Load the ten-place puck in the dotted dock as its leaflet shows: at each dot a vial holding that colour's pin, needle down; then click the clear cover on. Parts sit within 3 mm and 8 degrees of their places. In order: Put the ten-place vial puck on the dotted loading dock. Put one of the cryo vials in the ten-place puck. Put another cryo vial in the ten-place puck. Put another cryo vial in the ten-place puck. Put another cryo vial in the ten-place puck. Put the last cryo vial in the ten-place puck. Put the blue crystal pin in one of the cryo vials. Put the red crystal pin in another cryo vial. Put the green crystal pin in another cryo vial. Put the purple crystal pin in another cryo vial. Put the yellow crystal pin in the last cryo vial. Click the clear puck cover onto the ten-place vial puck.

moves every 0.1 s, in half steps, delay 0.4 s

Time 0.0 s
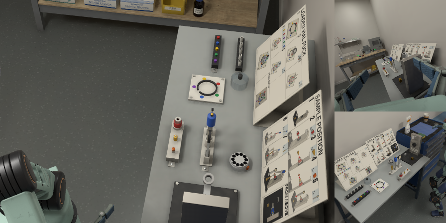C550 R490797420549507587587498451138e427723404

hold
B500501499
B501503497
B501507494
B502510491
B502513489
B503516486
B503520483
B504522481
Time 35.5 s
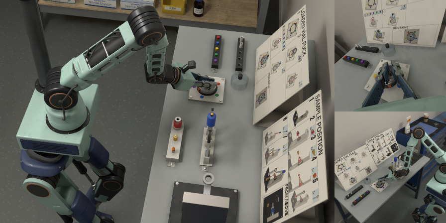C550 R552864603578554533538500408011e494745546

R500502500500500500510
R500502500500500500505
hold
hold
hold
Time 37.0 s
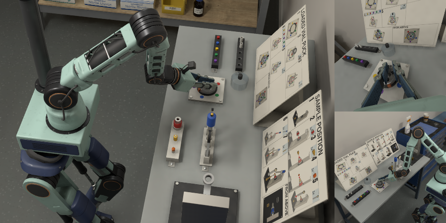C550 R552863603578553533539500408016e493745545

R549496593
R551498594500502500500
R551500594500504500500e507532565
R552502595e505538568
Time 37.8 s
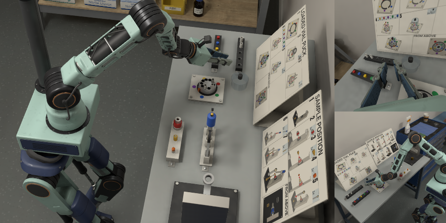C550 R570858636579554531536501407023e494751565

R546518583498502499500
R532526557
R516530530
R508524510501500498500
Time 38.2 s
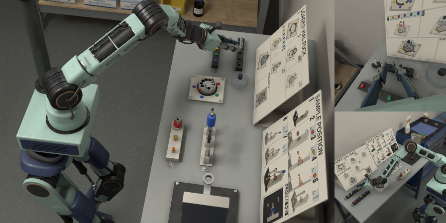C550 R580859654579554530535501406023e495760575

R503512502
R501506498
hold
hold
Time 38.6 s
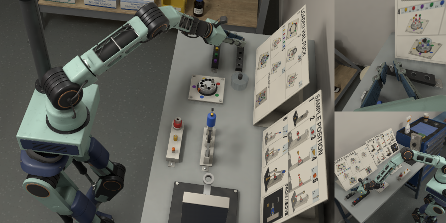C550 R586865665579554528534500406023e496774586

hold
R500500500500500500477
hold
hold
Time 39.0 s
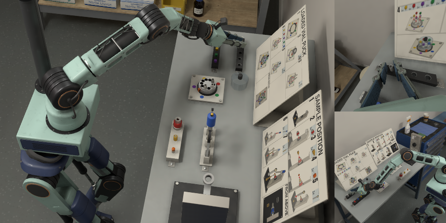C550 R586866665580553529534500406023e496774586

hold
hold
hold
hold
hold
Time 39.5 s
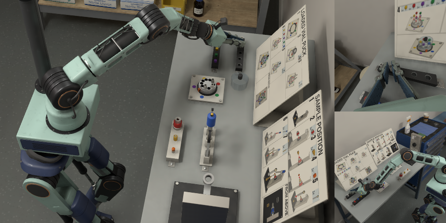C550 R586866665580553529534500406011e496774586

R499486502
R497472498
R487458484
R475452469
R460460445500502500500
R445474427499504502500
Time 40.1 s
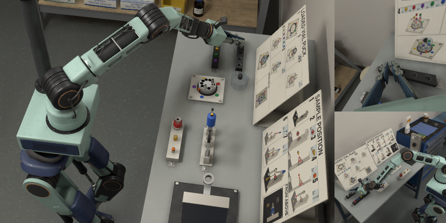C550 R586864665580553529534500406011e496774585

R438484416499506502500
R437490415499506502500
R437494415500506500500e476446465
R437496415500506500500
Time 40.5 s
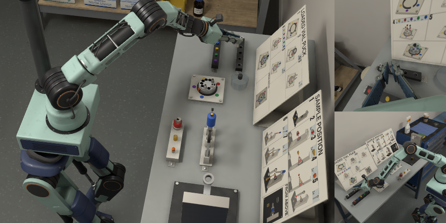C550 R579855656580553528533500406011e493762579

R435498414499506502500
R437502415499506502500
R440504417
R444508422500504500500
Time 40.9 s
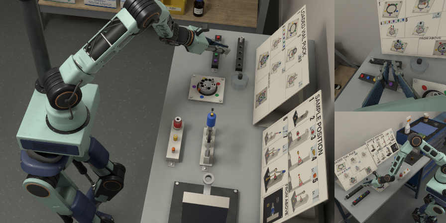C550 R563853635581553526530501405011e488746568

R458518444500504500500
R475524469
R492522487
R499514494499502502500
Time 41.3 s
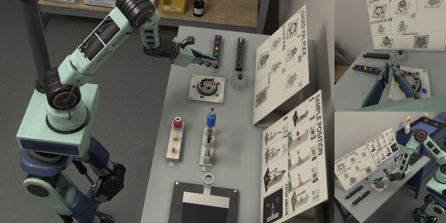C550 R550853617582553523527501404011e484739560

hold
hold
hold
R499504502
